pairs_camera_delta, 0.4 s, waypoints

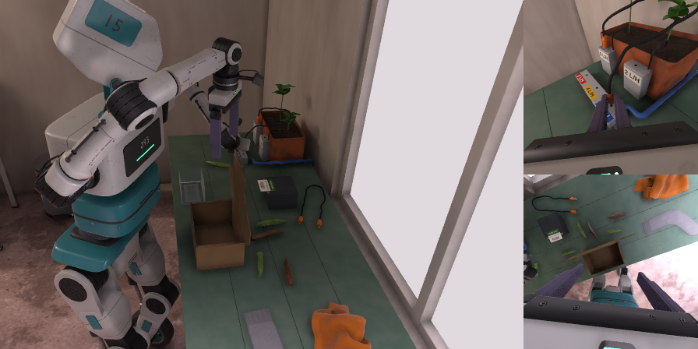R -103 -92 1278, -6 84 54, -28 51 -81, 128. L -80 -120 1987, 22 7 97, 95 21 -23, 14. Base. Camera 1052, 6 -84 -54

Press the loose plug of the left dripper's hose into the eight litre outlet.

R: position x=+0 y=+0 z=+0 | L: position x=-3 y=+12 z=+9 rotation rx=-1.6 ry=-0.5 rz=+0.5 grip=-14 | base forward=+0 left=+0 turn_left=+0.0
